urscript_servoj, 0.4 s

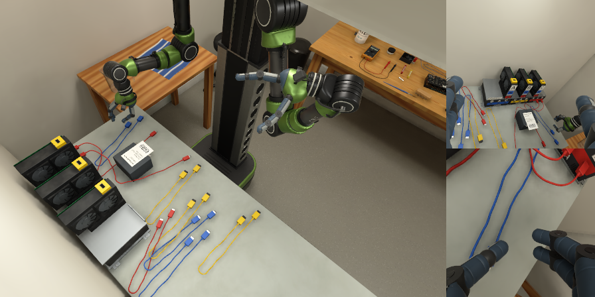R joints 8 -9 110 18 -106 32, 464 -249 948, 48 -12 -87, 64 -62 45, 28, tips 0 -23 145, 12 22 146, -12 22 147. L joints 66 19 137 132 -107 100, 367 352 1433, 81 -50 -29, -40 -85 34, 126, tips 0 75 145, 12 -74 147, -12 -74 147. Torso joints 776. Base. Camera 805 582 1934, -46 -32 -83, -65 76 7
servoj([0.1418, -0.1512, 1.9242, 0.3160, -1.8468, 0.5643]) # right
rq_move(199) # right
set_thumb([0.000, -0.023, 0.145]) # right
set_index([0.012, 0.022, 0.146]) # right
set_middle([-0.012, 0.022, 0.147]) # right
servoj([1.1565, 0.3347, 2.3966, 2.3097, -1.8629, 1.7374]) # left
rq_move(0) # left
set_thumb([0.000, 0.075, 0.145]) # left
set_index([0.012, -0.074, 0.147]) # left
set_middle([-0.012, -0.074, 0.147]) # left
set_torso([0.776])
set_base([0.000, 0.000, 0.0000])

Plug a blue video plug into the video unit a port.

servoj([0.2369, -0.0244, 1.6869, 0.5863, -1.9405, 1.1530]) # right
set_thumb([0.000, -0.022, 0.145]) # right
